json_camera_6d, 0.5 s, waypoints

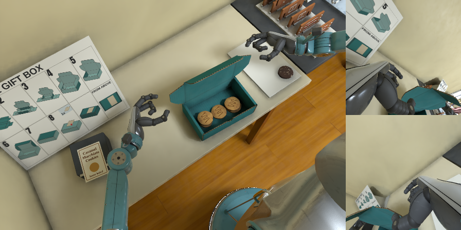R 274 -216 903, -87 48 -10, -44 -68 58, 41, tips 15 9 117, 15 85 118, 6 44 75. L -36 -35 847, 86 -49 16, 48 65 -58, 41, tips 15 -8 117, 15 -85 118, 7 -44 74. Base. Camera 900, -6 -41 -91
{"right": {"position": [0.274, -0.216, 0.903], "rotation": [-0.209, -0.551, -0.808, -0.441, -0.684, 0.581], "gripper": 0.041, "thumb": [0.015, 0.009, 0.117], "index": [0.015, 0.085, 0.118], "middle": [0.006, 0.044, 0.075]}, "left": {"position": [-0.036, -0.035, 0.847], "rotation": [-0.176, -0.581, -0.795, 0.481, 0.654, -0.584], "gripper": 0.041, "thumb": [0.015, -0.008, 0.117], "index": [0.015, -0.085, 0.118], "middle": [0.007, -0.044, 0.074]}, "base": [0.000, 0.000, 0.000]}

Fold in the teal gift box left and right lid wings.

{"right": {"position": [0.272, -0.214, 0.906], "rotation": [-0.179, -0.586, -0.790, -0.452, -0.665, 0.595], "gripper": 0.041, "thumb": [0.015, 0.009, 0.117], "index": [0.016, 0.085, 0.117], "middle": [0.006, 0.043, 0.075]}, "left": {"position": [-0.038, -0.055, 0.857], "rotation": [-0.182, -0.584, -0.792, 0.455, 0.663, -0.594], "gripper": 0.041, "thumb": [0.015, -0.008, 0.116], "index": [0.015, -0.086, 0.118], "middle": [0.006, -0.044, 0.074]}, "base": [0.000, 0.000, -0.001]}
